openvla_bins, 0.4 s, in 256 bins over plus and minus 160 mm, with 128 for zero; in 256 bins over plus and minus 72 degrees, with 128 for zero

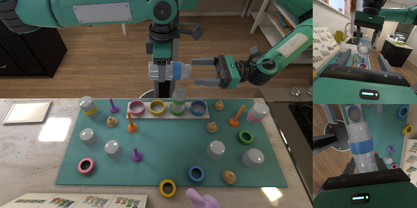R 18 -108 566, 1 60 80, -3 80 -60, 58. L 132 -107 564, -100 -2 1, 2 -80 60, 84. Base. Camera 668, -2 -60 -80

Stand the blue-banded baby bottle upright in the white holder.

128 128 128 128 128 128 116 92 128 129 128 128 128 195 128 128 128
